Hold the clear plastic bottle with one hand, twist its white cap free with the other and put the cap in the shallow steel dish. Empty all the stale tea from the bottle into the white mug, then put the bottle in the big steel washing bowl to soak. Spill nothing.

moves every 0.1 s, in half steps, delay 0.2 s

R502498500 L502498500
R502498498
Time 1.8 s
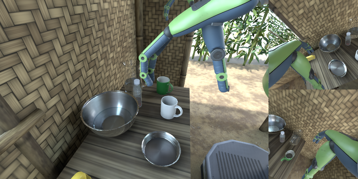C534 R559525447500600500405500530118t515472641i523610644m506610644e678453447 L524535307500600500595500470118t515527641i523390644m506390644e637454274

R497500493498498502500
R491504484495496503500
R483508471493494505500
R473512457490492508500
R465514443488488510500
R459516432483486513500
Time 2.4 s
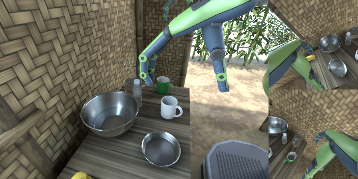C534 R556526443498600497404499528118t515472641i523610644m506610644e677453447 L524535307500600500595500470118t515527641i523390644m506390644e637454274

R452518423481486515500
R448518412477486518500
R444518403474486520500
R441518396472486522500e450516493
R440516392468488523500e447518491
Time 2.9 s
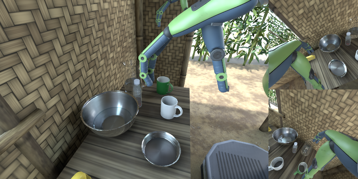C534 R544530425488598481402491518118t515472641i523610644m506610644e670455446 L524535307500600500595500470118t515527641i523390644m506390644e637454274

R438512390465492526500
R440510392465496528500
R441508394465498528500
R442508403463502528500
R444508413461508528500e436538495
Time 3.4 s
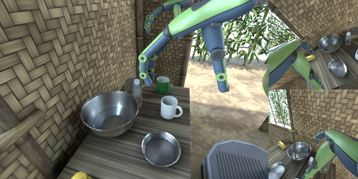C534 R529533398472585456404476514118t515472641i523610644m506610644e657460444 L524535307500600500595500470118t515527641i523390644m506390644e637454274

R446510426461514528500e434542495
R447512440463522526500e434544495
R451516453466526522500e434548493
R456524470468532519500e436550493 L504498501
R462534485471536517500e437554491
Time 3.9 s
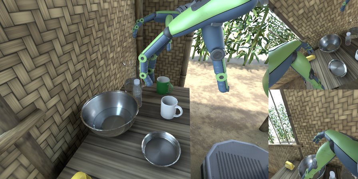C534 R514534378451561437413464533118t515472641i523610644m506610644e642468442 L524535307500600500595500470118t515527641i523390644m506390644e637454274

R470544499475542514500e439556489
R480554509478544508500e441558490
R489564518483546503500e445558488
R500572526486548500500e447558487
R509578532490550496500e450560485
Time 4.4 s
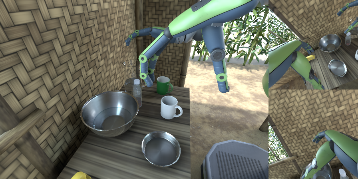C534 R505543376427542446432466565118t515472641i523610644m506610644e628480440 L524536307500600500595500470118t515527641i523390644m506390644e637454274

R516578535493550495500e452560484
R520572534491550492500e456558482
R523562530489552492500e459558477
R522552526487552494500e460556471
R521544520487552496500e463556467
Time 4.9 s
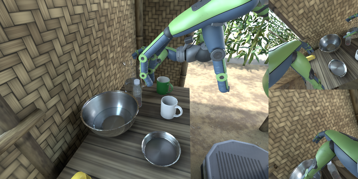C534 R506561385413542475463475589118t515472641i523610644m506610644e617494437 L524535307500600500595500470118t515527641i523390644m506390644e637454274

R522538516484550497500e467552466
R524534512486548498500e472550465
R527528509486544498500e476544465
R530526505489540496500e479540468
R528524503490534496500e483536471
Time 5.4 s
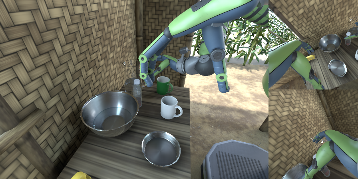C534 R511572391411545507501486599118t515472641i523610644m506610644e609506430 L524536307500600500595500470118t515527641i523390644m506390644e637454274

R526520500494528497500e486532475
R524516500496524497500
R520512501496518497500
R514508500496512499500
R508504501498506500500
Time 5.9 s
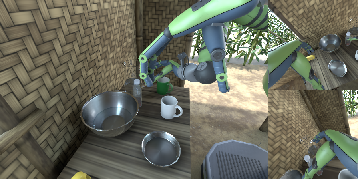C534 R517577393416548526525492596118t515472641i523610644m506610644e605514423 L524536307500600500595500470118t515527641i523390644m506390644e637453274

hold
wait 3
R504496503
R506494503
hold
hold
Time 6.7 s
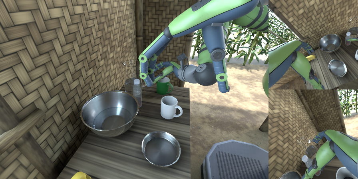C534 R518578393417549528529493596118t515472641i523610644m506610644e605516422 L524536307500600500595500470118t515527641i523390644m506390644e637453274

hold
R502502502t500502501i500498500m500498500 L500502514500506500500t500498501i500502500m500502500
R500506502t500507502i500492500m500492500e500498490 L495508532500512500500t500493502i500508500m500508500
R498514502500502502500t500511502i500488500m500488500e499500482 L488520559500524500500t500489502i500512500m500512500
R497518504499504504500t500511501i500488500m500488500e498502477 L482528582500534500500t500490501i500512500m500512500
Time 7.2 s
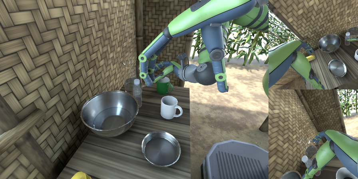C534 R518578393417549528529493596118t515473641i523609644m506609644e605515422 L524536308500600500595500467118t515527641i523391644m506391644e636454274

R495528503499504504500t500508503i500488500m500488500e497506473 L476536603500544502500t500492503i500512500m500512500
R493532505497504504500t500511501i500489500m500489500e495508469 L472538615500550502500t500490500i500512500m500512500
R491540505497506504500t500511504i500494500m500497500e493522472 L471542621500552500500t500491500i500512500m500512500
R489548504497508506500t500499500i500499500m500499500e490536476 L473542621502552500500t500489499i500512500m500512500
R489552506497508506500t500501498i500499500m500498500e487546480 L473542621502552500500t500495500i500505500m500505500
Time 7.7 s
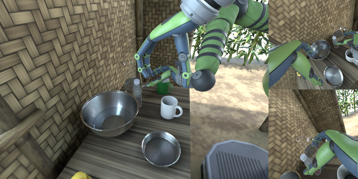C534 R516584394417547530532495595085t515490645i523590644m506591644e605516417 L518544330500600499580500439085t515510645i523411644m506410644e623457279

R489552506497508506500t500499496e487550480 L471542619502552500500i500504500m500505500
R489546506497506506500t500504497e489548484 L471542621500552500500t500494499i500502500
R491540505499506506500 L471542621502550502500t500497500
R493532505499504504500t500505502i500496500m500497500 L473542621502550502500t500496500
R495524503499504504500t500514504i499489499m500494499 L473542621502550500500t500496500
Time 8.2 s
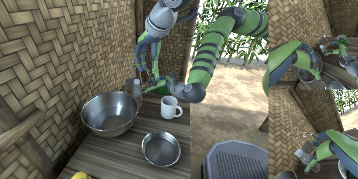C534 R513596395417544535538498593082t515491643i523588644m506589644e602525412 L510554358501600499547499412068t515503645i523420644m506420644e601470287

R497518504t500501500i500501500m500501500 L473542621500552500500t500496501i500504499m500502499
R498510502i500504500m500502500 L471542619500552500500i500500499m501500500
L475538611500548502500i500499500m500499500
R502500500t500497499m500501500 L477534599502542502500
L485524577502532502500
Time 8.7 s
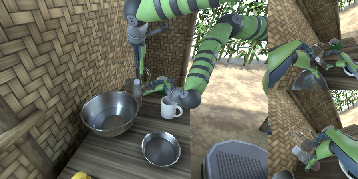C534 R512601396417542536540499592077t515495644i523587644m506588644e601531410 L503565386500600500507500400061t515497646i523422643m506421643e580492305

L489518551500522500500
L495508528
hold
hold
hold
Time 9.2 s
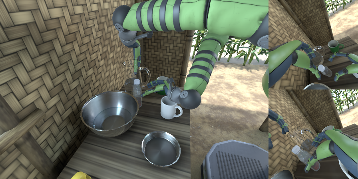C534 R512602396417542536540499592079t515494644i523588644m506588644e601531410 L499570400500600500487500401062t515497646i523420644m506420644e573512325

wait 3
L506496501
hold
L506496501
hold
hold
R486506508498502502500t500502500i500499500m500499500 L504500501t500496500i500505500m500505500
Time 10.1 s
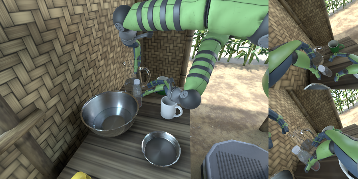C534 R512602396417542536540499592079t515494644i523588644m506588644e601531410 L499570400500600500487500401062t515497646i523420644m506420644e573512325

R469516515t500506502i500496500m500498500 L504504501
R445526523t500503501m500496500 L504508501500502502500i500505500m500505500
R431534525t500505502i500496500m500497500 L502510500i500501500m500501500
R426532518t500501500 L502508500t500491501i500506499m500503499
R431530510t500503500i500495500m500495500 L502508500t499497501i500502500m500501500
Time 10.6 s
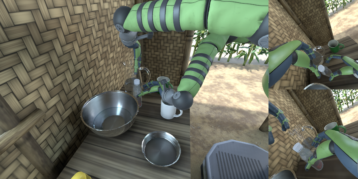C534 R504605398417542537541500591072t515498645i523584644m506585644e601536408 L499571400500600500486500401053t516493646i523425644m506425644e573512325

R448520505i500495500 L504508501t500491501i500506499m500503499
R469512503t500503500i500495500m500495500 L504508501t500503500i500498501m500500501
R487504502t500504500i500496500m500495500 Lt500504499
R498500502t500502500i500499500m500499500
Rt500507501i500495499m500497499 Li500499500
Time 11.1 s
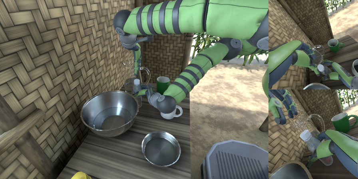C534 R491611400417542537541500591062t515502645i523578644m506579644e601551399 L499573400500600500486500401045t515488647i523429644m506427643e572513325

Rt499502500i500498500m500498500
Rt499505500i500496500m500495500
Rt500505501i500496501
Rt500505500m500495500
Rt500505500i500495500m500495500
